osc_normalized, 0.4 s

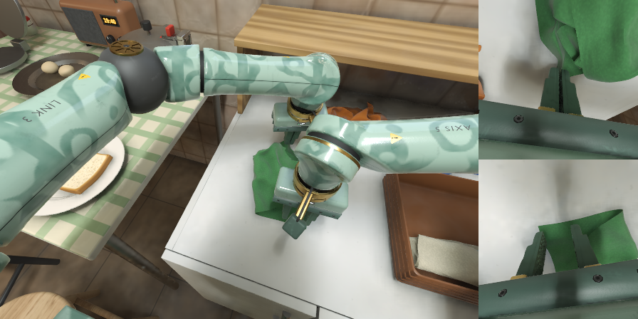R 454 -28 31, 1 0 -100, -2 100 0, 34. L 657 25 35, 21 8 -97, -35 94 0, 2. Base. Head 19 52. Camera 243 24 449, 58 20 -79, 32 -95 0

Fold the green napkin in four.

[0.019, 0.004, -0.102, -0.006, 0.015, -0.003, 0.38, 0.000, 0.000, 0.000, 0.000, 0.000, 0.000, 0.95, 0.000, 0.000, 0.000, 0.000, 0.000]
